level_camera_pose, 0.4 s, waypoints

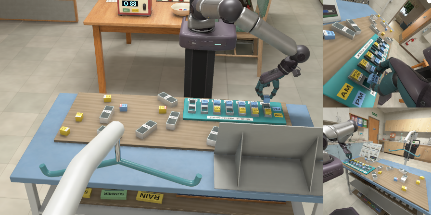R 466 948 1528, -1 100 1, -100 -1 8, 21, tips 15 26 124, 24 62 126, 7 63 125, -10 42 56, -22 42 51. Base. Camera 1037, 0 55 83, 100 0 0
R616737632499600501400499508021t500500500i500500500m500500500r500500500l500500500 B500500500

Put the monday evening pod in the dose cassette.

R619740632500600500400500509007t502512497i499493498m499495497
